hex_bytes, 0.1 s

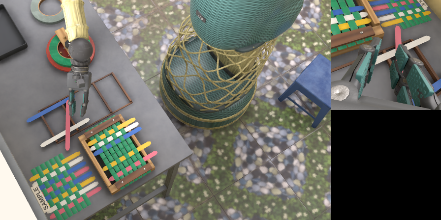R -223 1598 668, -6 65 -76, -99 3 10, 27. Base. Camera 1684, 6 92 39, 100 -7 0

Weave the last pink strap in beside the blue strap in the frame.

7D78977D085D80379FC25800800800
